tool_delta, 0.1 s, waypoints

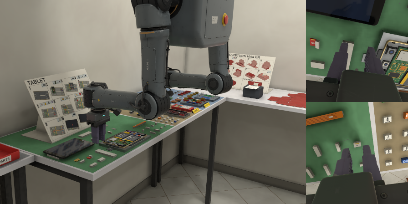R 37 529 1738, 0 100 0, 53 0 85, 21. L -211 532 1369, 0 100 0, 49 0 87, 31. Base. Camera 583, 1 26 97, 100 -3 0

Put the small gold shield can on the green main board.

R500500500500500499500 L504406498500501502500 B500500500
